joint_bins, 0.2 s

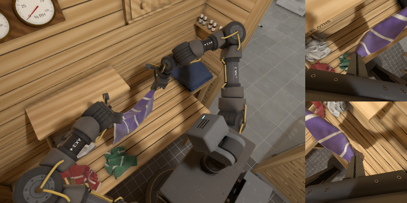R joints 136 41 -113 124 -59 20 -51, 480 -200 428, 26 27 -93, 74 -67 1, 2. L joints 127 23 -102 113 -60 19 -49, 498 65 426, 21 -31 -93, -84 -55 0, 3. Torso joints 805. Base. Camera 122 238 1189, 34 -41 -85, -75 -66 2

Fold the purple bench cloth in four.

128 130 128 129 128 128 127 0 128 127 128 128 128 128 129 2 128 128 128 121
